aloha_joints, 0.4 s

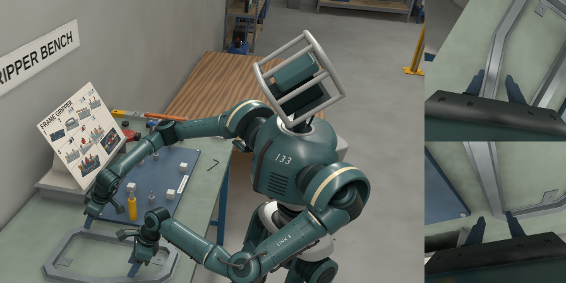R joints 63 47 -75 76 -129 73 -106, 583 -372 64, 29 -25 -92, 65 76 0, 46. L joints 56 -3 -72 70 -145 78 45, 525 -101 67, 37 -14 -92, -37 -93 -1, 46. Torso joints 486. Base. Camera 786 801 1086, -43 -74 -51, -88 48 5
[0.985, -0.045, -1.251, 1.230, -2.527, 1.366, 0.787, 0.42, 1.099, 0.818, -1.318, 1.327, -2.243, 1.274, -1.855, 0.42, 0.486, 0.000, 0.000, 0.000]

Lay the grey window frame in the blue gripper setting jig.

[0.979, -0.050, -1.256, 1.205, -2.531, 1.344, 0.780, 0.42, 1.094, 0.803, -1.320, 1.301, -2.246, 1.260, -1.860, 0.42, 0.486, 0.000, 0.000, 0.000]
